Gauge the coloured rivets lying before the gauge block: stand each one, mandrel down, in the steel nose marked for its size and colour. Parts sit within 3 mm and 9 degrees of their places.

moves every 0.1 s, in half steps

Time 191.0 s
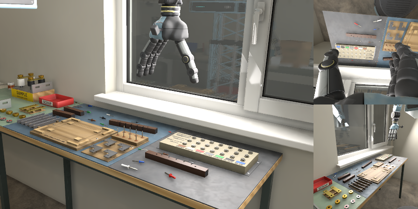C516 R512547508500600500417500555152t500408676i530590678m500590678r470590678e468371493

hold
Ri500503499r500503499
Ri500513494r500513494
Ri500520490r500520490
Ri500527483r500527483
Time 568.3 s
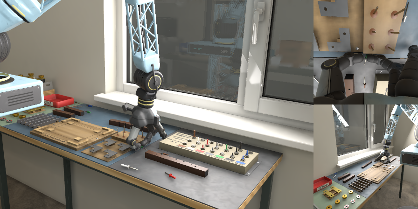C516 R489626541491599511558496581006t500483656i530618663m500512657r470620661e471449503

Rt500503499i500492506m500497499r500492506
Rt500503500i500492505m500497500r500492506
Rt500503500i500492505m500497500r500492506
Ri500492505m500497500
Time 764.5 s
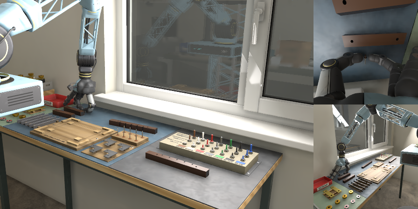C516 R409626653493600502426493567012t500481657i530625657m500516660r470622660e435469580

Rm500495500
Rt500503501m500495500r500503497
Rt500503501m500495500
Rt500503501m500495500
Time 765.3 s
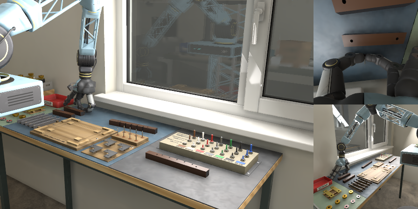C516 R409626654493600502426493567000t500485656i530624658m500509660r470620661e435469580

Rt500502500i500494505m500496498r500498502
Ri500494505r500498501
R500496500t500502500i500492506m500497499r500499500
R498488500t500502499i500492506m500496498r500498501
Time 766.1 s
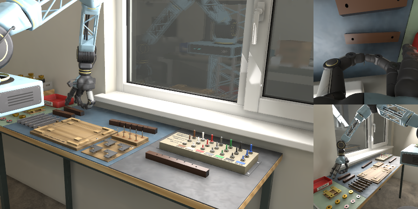C516 R409621654492600502426493567000t500486657i530608670m500506659r470610668e435466578

Rt500502500m500498499r500497502
Ri500502499
Ri500499500
R502488498500500498500t500502499i500499500m500497498r500499500
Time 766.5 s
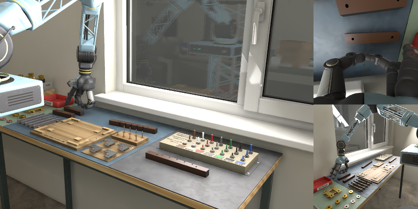C516 R409621654492600502426493567000t500487658i530607670m500506660r470607670e435466578

R507464495503498496500i500501499
R517438485503498494500i500501500e496448465
R536422470503500492500e497430447
R555416451502504490500i500498501m500496498e500420433
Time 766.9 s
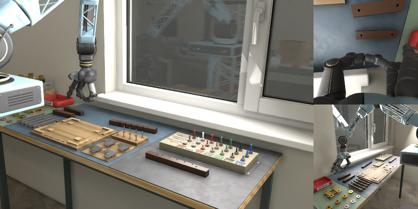C516 R414609650497600504425495566000t500487657i530608670m500506660r470607670e434457572

R572418436502506490500t500503499i500500499r500498501
R587426424500510490500i500498501m500495497r500495503
R596436418497512491500t500503498i500494503m500494496r500493504
R596446416499520494500t500504498i500492505m500493496r500493504
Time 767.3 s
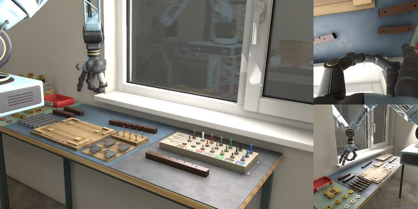C516 R432594634504600505430499571000t500487658i530604672m500506660r470602673e435441555

R599454412505532497500i500493504m500492496r500493503
R599460410510546500500i500494503m500493496r500495503
R599464410516556503500t500503498i500497501m500494497
R595472413520562504500i500497501m500494496r500498501
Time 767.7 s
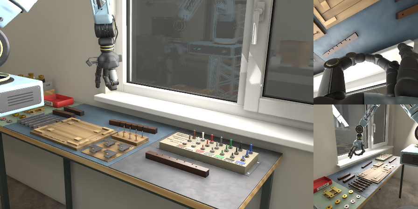C516 R449587619506599511452493588000t500487658i530597675m500506660r470597676e435430538

R590478419521564506500t500504498i500498501m500493496
R583482423521564506500t500504497m500493495
R580484427523564506500
R575488430523562506500i500499500
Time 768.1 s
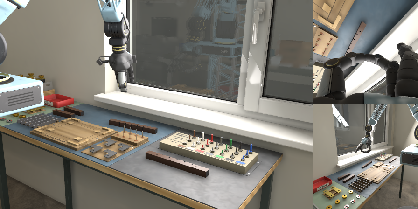C516 R469583601510596525501475597000t500487658i530595676m500506660r470595676e434423523

R571490431525562507500
R571492433525562507500
R568494435527562507500
R566496437527562507500
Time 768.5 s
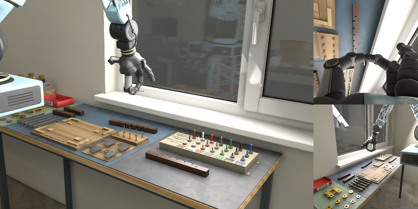C516 R483581588518591536543460581000t500487657i530594676m500506660r470595676e436421512

R566500437527562507500
R566500439529560507500
R564502440531560508500
R564504440531560508500
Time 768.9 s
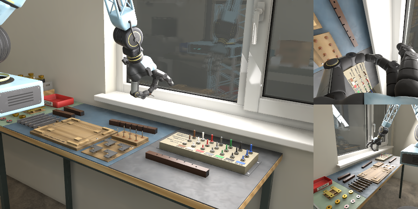C516 R497581576531585544573450546000t500487657i530595676m500506660r470595676e442422500

R561504442531560508500
R561508442532560506500e538522444
R561510442533558506500e540528444
R559512443536558504500
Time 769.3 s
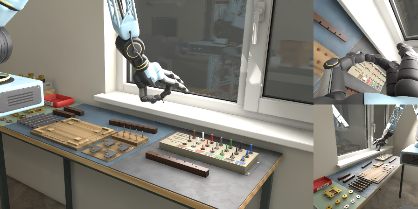C516 R509582566543577546586449506000t500487657i530595676m500506660r470595676e450426488

R559514445536558504500
R559518445536558504500
R559522445538556503500
R559524445538556501500
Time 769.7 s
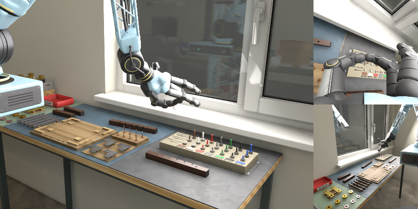C516 R523586553561566543578458454000t500487657i530595676m500506660r470595676e459435477

R557530445541556499500
R554536451541554497500
R550546450541554497500
R543554455540550495500
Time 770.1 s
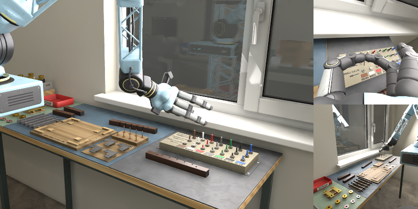C516 R534593542576555534553476419000t500487657i530595676m500506660r470595676e472452464

R533562465538546495500
R521562475531536495500e560622458
R510556488523526496500
R503538494513516496500t500504498m500494496r500499500
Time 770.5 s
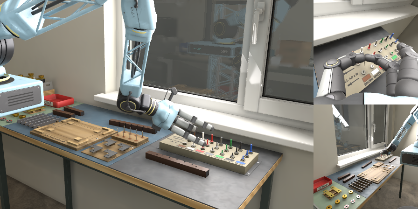C516 R538605537585547525532493405000t500487657i530595676m500506660r470595676e484474456

R498520500m500493496
R500504500t500503498m500495497
R500500500500500500500t500502499i500505498m500497498r500505498
R500500500i500508496r500508496
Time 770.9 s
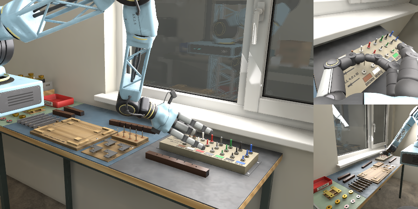C516 R538606537585546524530494405000t500487658i530597675m500506660r470597675e486479456

R496500499i500509496r500509496
R485504493i500507496r500507496
R476512488502500498500
R479514490i500503498r500503498
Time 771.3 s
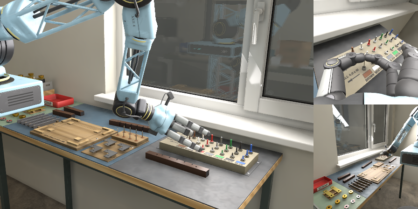C516 R535608535585546524530495405000t500487658i530605671m500506660r470605671e486480455

R493514495
R504510501
R504510501
R502508500
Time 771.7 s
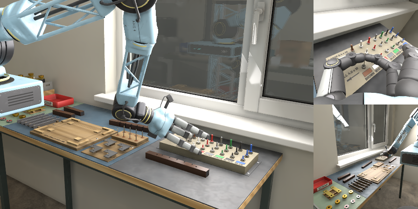C516 R535610535586545525530495405000t500487658i530606670m500506660r470606670e487483454

R500506500
R498506500
R496504499
R491502496
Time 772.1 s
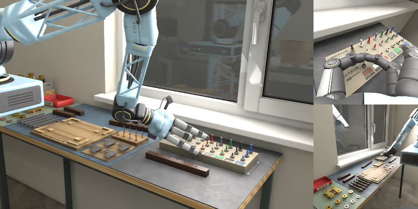C516 R535611535586545525530495405000t500487658i530606670m500506660r470606670e488484455

R487500496m500496498
R485500493t500503499i500497502m500495497r500498502
R485502493t500503498i500494503m500494497r500495503
R487502494t500504497i500492504m500493496r500493504
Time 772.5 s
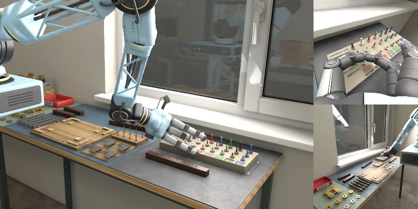C516 R532610534586545525530495405000t500486658i530602672m500506660r470603672e488484454

R489504494t500505497i500493504r500493503
R494502497i500495503r500494503
Rt500504498i500496502m500495497
Rt500503498i500501499m500497498r500501500
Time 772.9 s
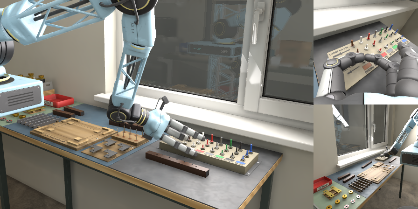C516 R531611534586545525530495405000t500486658i530596676m500506660r470596675e488484453

Ri500506497r500506497
Ri500508496r500507496
R500502500i500507496r500507496
R498510500
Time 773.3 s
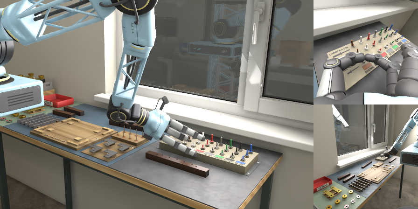C516 R531611534586545525530495405000t500486658i530604671m500506660r470604671e488484453

R498516500
R500516500i500502499r500502499
R500510500
R500506500
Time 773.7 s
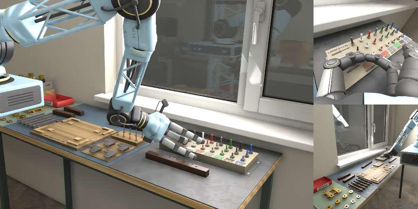C516 R531614534586545525530495405000t500486658i530607670m500506660r470606670e489487454

hold
hold
hold
Rt500501499m500498499
R500502500t500501500m500499500
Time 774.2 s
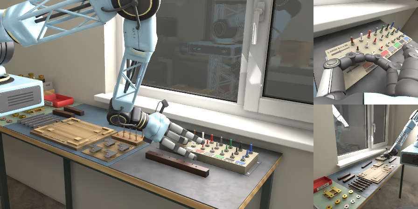C516 R531614534586545525530495405000t500486658i530607670m500506660r470606670e489487454

Rt500499500m500501500
hold
Rt500496500i500508495m500507500r500508495
R500498500t500493500i500512492m500509500r500513491
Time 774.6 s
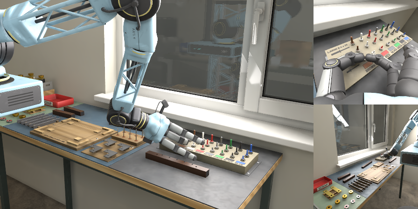C516 R531614534586545525530495405003t500484658i530611667m500510660r470611668e489488454

R498492500i500513491m500509500r500513490
R496482499t500496500i500510492r500510492
R492468501t500499500i500506495r500506495
R492460501r500504497
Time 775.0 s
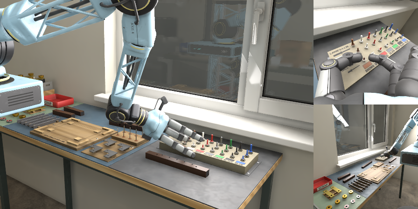C516 R530610534586546525530495405015t500479658i530623658m500517660r470623658e488484454

R496470501t500501500i500502498
hold
hold
hold
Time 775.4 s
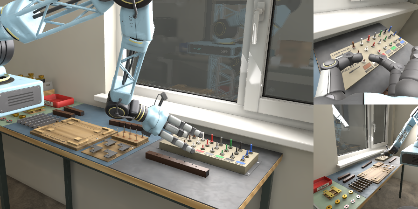C516 R530607534586545525530495405014t500480658i530624657m500517660r470625657e486480454

hold
hold
hold
hold
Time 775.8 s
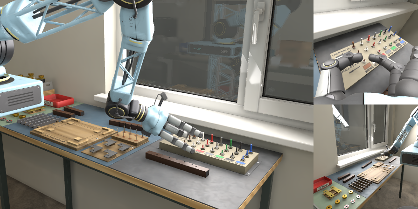C516 R529607534586545525530495405014t500480658i530624657m500517660r470625657e486480454

hold
hold
hold
hold
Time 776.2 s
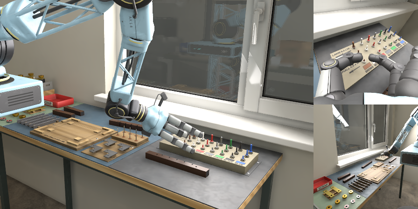C516 R529607534586545525530495405014t500480658i530624657m500517660r470625657e486480454

hold
hold
hold
hold
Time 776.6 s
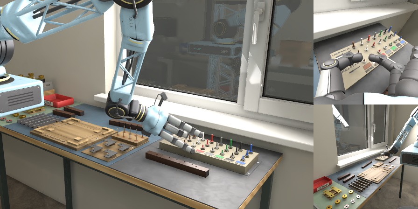C516 R529607534586545525530495405014t500480658i530624657m500517660r470625657e486480454

R509480496t500499500m500501500e489480492
R518462489500500502500t500495500m500505500e475454483
R523452472496500511500t500492500m500508500e453418477
R523456453494498523500t500490500m500510500e433404455
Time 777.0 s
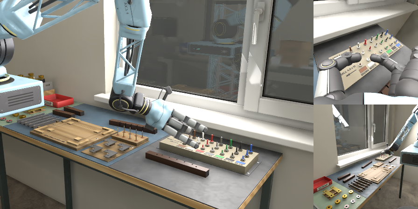C516 R533601530583550524530495405025t500475658i530624657m500523660r470625657e482472451

R521460441492498531500t500488501m500511500e420406435
R517468430491498537500t500490500m500510500e415408444
R515476426489498541500e415398485
R514478423489498541500e422394518
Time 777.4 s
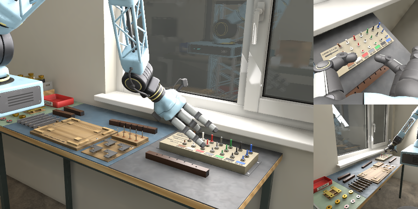C516 R536596518570568521532496405045t500465658i530624657m500534660r470625657e466453442

R508480420490498543500e430402538
R504482421491498539500e443414557
R499482439493498529500e457430570
R495486459495498519500e471448570
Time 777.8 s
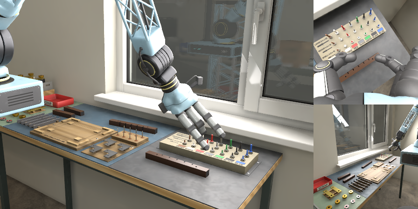C516 R536592502550585518534500406048t500463658i530624657m500535660r470625657e454437450

R496492479e487470550
Re497486528
Re502496513
hold
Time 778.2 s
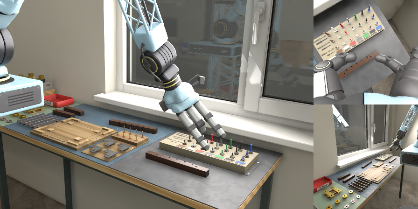C516 R536591500547586517535500406048t500463658i530624657m500535660r470625657e452433455

hold
hold
R500500500500500502500
hold
hold
